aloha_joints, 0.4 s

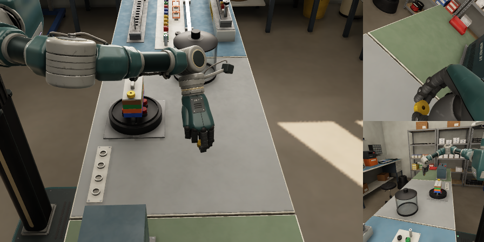R joints 105 41 -122 87 -109 89 -54, 606 -299 133, 2 0 -100, 19 -98 1, 15, tips 15 29 124, 23 56 125, 6 61 125, -10 40 59, -21 40 53. Torso joints 737. Base. Camera 537 -1034 832, 1 76 -65, 100 -2 0
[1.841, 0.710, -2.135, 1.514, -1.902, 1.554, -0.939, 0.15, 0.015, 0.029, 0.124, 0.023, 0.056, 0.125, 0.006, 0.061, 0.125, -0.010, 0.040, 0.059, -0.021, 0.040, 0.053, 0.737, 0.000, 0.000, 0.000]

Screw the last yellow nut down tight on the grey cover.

[2.016, 0.778, -2.082, 1.970, -1.954, 1.543, -1.119, 0.01, 0.017, 0.047, 0.118, 0.021, 0.046, 0.122, 0.006, 0.053, 0.122, -0.010, 0.041, 0.057, -0.022, 0.042, 0.051, 0.737, 0.000, 0.000, 0.000]
